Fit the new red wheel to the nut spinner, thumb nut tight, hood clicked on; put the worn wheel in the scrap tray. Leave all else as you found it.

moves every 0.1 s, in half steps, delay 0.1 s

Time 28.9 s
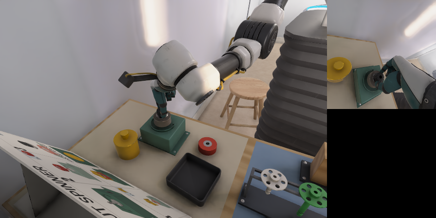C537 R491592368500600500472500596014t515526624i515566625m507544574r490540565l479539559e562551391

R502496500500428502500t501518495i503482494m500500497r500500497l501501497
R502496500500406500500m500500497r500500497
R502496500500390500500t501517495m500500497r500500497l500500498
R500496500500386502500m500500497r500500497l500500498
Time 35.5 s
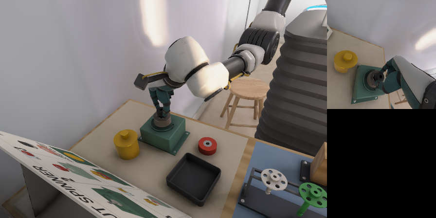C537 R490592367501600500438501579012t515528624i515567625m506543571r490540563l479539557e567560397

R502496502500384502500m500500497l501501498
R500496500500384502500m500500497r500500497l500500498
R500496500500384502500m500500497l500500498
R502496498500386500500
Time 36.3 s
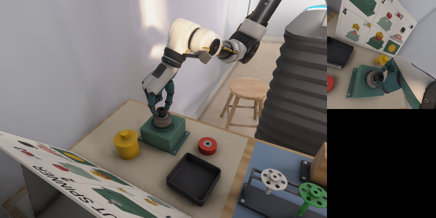C537 R490592368499600501424500435012t515528624i516566625m506543564r491541557l479541552e566571431

R502496498500386498500
R502496498498386498500
R504496498498388496500m500501499r500502499
R504496498500390496500
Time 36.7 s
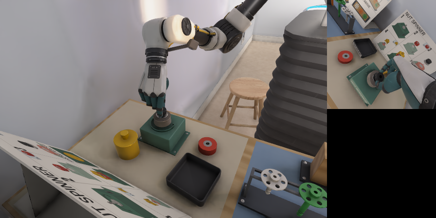C537 R490592367499600501494501400012t515528624i516566625m506544563r490542556l478542551e551562437

R504496498500388498500
R504496498500398498500
R504496498500412498500
R506496500500442498500
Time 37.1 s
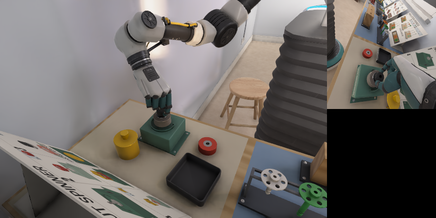C537 R490592367499600500564501423013t516528624i516566625m506545562r490543556l478542551e542550421

R506496500500472498500
R506496500
hold
hold
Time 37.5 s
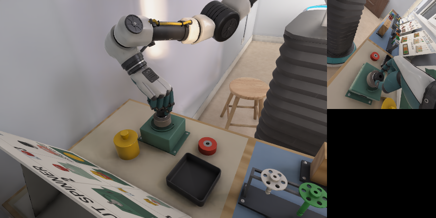C537 R490591367500600499582500442013t516528624i516566625m506545562r490543556l478542551e539543412

R506496500502502500500t500512497i501489497
R506496500500508500500t500503499i500497499
R504496500500532500500t500498500i500502500
R504498500500558500500t500497500i500504500
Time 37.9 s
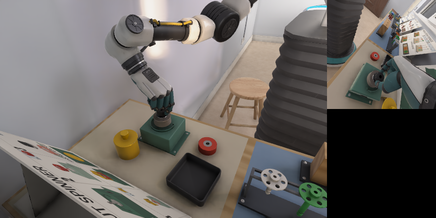C537 R490591367500600500581500441014t516527625i516566625m506545562r490543556l478542551e540543413

R504498502500584500500t500494500i500506500m500500501r500499501l500500501
R504496502500598500500m500499505r500498504l500500503
R504496502498608500500t500496500m500498507r500499503l500499503
R502496500498612500500t500499500m500498508r500498506l501498506
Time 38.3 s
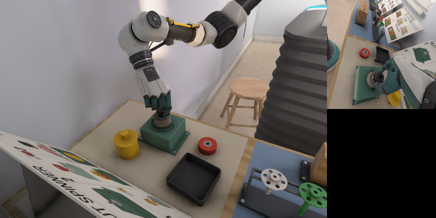C537 R490592367500600501540501408022t516521625i516572625m506545564r490542557l478542552e545555428

R502498500498612500500m500500506r500499504l500499503
R502496498500612500500m500501505r500500504l500500503
R502498500500612500500r500500502l500500502
R502496500500612502500m500500502r500500502
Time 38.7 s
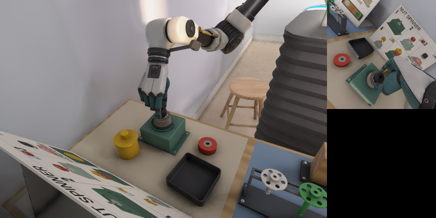C537 R491591367501600500463501407023t515520625i516573625m506543572r490541563l478540557e556566438

R502498500500614502500r500500502
R502498500502616500500r500500502l500500501
R502498502504618500500
R502498500504618500500r500499501l500499501
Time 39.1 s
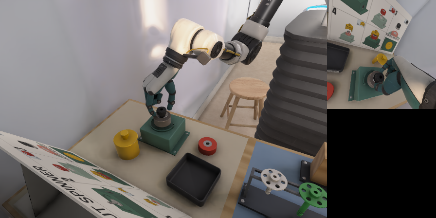C537 R490591367501600498408500462023t516520625i516573625m506543574r490541565l478540559e570573425

R502498500504618500500
R502498500504618500500
R504496500504618500500l501500500
R504496500502618500500
